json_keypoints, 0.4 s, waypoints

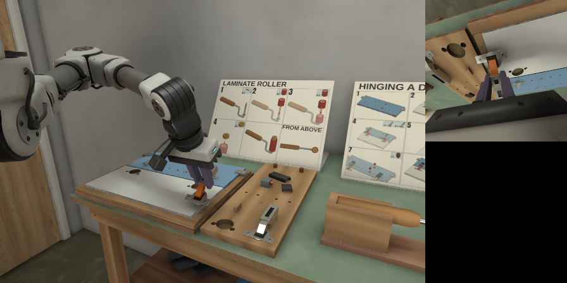R 552 -169 64, 39 0 -92, -1 100 0, 19. Base. Camera 65 -496 344, 81 50 -30, 51 -86 -4
{"arm": {"points": [505.0, -168.8, 174.5, 552.4, -188.3, 64.3, 552.0, -149.2, 64.2]}, "base": [0.0, 0.0, 0.000]}

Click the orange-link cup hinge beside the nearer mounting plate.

{"arm": {"points": [573.1, -20.1, 188.6, 596.5, -30.2, 70.9, 596.3, -10.2, 70.9]}, "base": [-0.2, -0.1, 0.000]}
